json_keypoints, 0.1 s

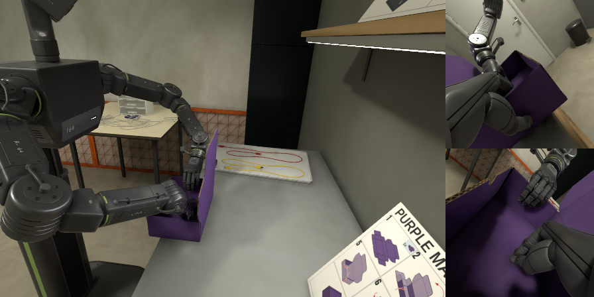R 465 -56 833, 2 11 -99, 17 98 11, 0, tips 11 41 102, 17 37 104, 4 41 104, -10 42 102, -23 44 92. L 436 100 856, -2 -30 -95, 7 95 -30, 20, tips 13 -25 104, 17 -57 106, 3 -57 105, -11 -56 102, -23 -54 92. Base. Camera 655 -718 1392, -10 91 -40, 99 12 3
{"right": {"points": [463.4, -68.4, 952.5, 463.7, -65.6, 832.1, 467.2, -46.0, 834.2], "thumb": [11.1, 41.1, 101.8], "index": [17.5, 37.4, 103.8], "middle": [4.1, 40.6, 103.6], "ring": [-10.4, 42.3, 102.4], "little": [-23.3, 43.5, 92.2]}, "left": {"points": [438.2, 135.3, 970.5, 437.4, 118.5, 850.0, 434.8, 80.8, 861.8], "thumb": [13.0, -24.7, 103.8], "index": [17.3, -57.1, 105.6], "middle": [3.0, -56.7, 105.0], "ring": [-10.7, -55.8, 102.1], "little": [-23.0, -54.3, 92.1]}, "base": [0.0, 0.0, 0.000]}

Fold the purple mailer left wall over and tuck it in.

{"right": {"points": [463.1, -69.9, 942.2, 463.0, -67.9, 821.8, 466.5, -48.3, 823.8], "thumb": [16.5, 65.6, 86.3], "index": [15.2, 23.9, 96.3], "middle": [4.4, 32.7, 100.0], "ring": [-10.4, 42.2, 102.5], "little": [-23.4, 43.5, 92.2]}, "left": {"points": [440.1, 132.2, 957.2, 437.7, 113.4, 838.0, 435.3, 89.0, 844.6], "thumb": [13.0, -34.7, 101.8], "index": [17.3, -47.1, 103.6], "middle": [4.0, -51.7, 104.0], "ring": [-10.7, -53.8, 101.1], "little": [-23.0, -52.3, 91.1]}, "base": [-0.1, 0.0, 0.000]}
